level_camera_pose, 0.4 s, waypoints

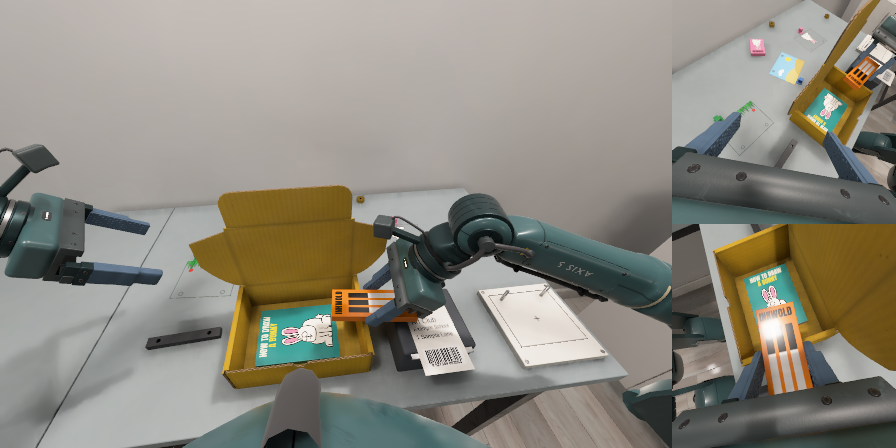R 62 382 237, -53 85 1, 2 -1 100, 51. L -285 280 262, 57 71 42, 59 1 -81, 110. Base. Head -7 41. Camera 489, 0 66 75, 100 0 0
R515596309447585501502499600051 L429570315557571542559501419110 B500500500 E500500

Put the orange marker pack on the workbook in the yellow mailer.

R487594305446584494489500599048
